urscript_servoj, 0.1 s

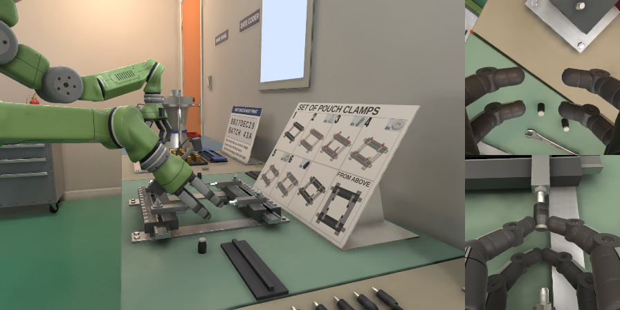R joints -26 -44 60 70 -12 -54 142, 499 -82 39, 70 -1 -71, -1 -100 0, 8, tips 19 -13 146, 18 11 146, -18 4 146, -18 -7 146. L joints 31 -18 66 60 129 136 -45, 428 402 109, 0 0 -100, 79 61 0, 32, tips 18 24 131, 18 -24 130, -18 -24 130, -18 24 130. Torso joints 767. Base. Camera 323 -712 273, 33 93 -18, 94 -33 1
servoj([-0.4585, -0.7745, 1.0456, 1.2154, -0.2057, -0.9439, 2.4861]) # right
rq_move(238) # right
set_thumb([0.019, -0.013, 0.146]) # right
set_index([0.018, 0.011, 0.146]) # right
set_middle([-0.018, 0.004, 0.146]) # right
set_ring([-0.018, -0.007, 0.146]) # right
servoj([0.5394, -0.3216, 1.1482, 1.0457, 2.2524, 2.3754, -0.7790]) # left
rq_move(191) # left
set_thumb([0.018, 0.024, 0.131]) # left
set_index([0.018, -0.024, 0.130]) # left
set_middle([-0.018, -0.024, 0.130]) # left
set_ring([-0.018, 0.024, 0.130]) # left
set_torso([0.767])
set_base([0.000, 0.000, 0.0000])

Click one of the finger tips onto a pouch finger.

servoj([-0.4572, -0.7669, 1.0358, 1.2072, -0.2120, -0.9302, 2.4860]) # right
rq_move(255) # right
set_thumb([0.019, -0.005, 0.143]) # right
set_index([0.018, -0.001, 0.140]) # right
set_middle([-0.018, -0.009, 0.140]) # right
set_ring([-0.018, 0.006, 0.140]) # right
servoj([0.5398, -0.3228, 1.1490, 1.0465, 2.2523, 2.3756, -0.7796]) # left
rq_move(190) # left
set_middle([-0.018, -0.023, 0.131]) # left
